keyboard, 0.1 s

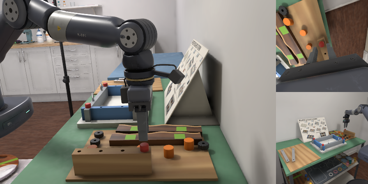R -3 260 546, 0 100 0, -9 0 -100, 33. Base. Camera 379, -2 28 96, 100 7 0

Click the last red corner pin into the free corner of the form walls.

> f8
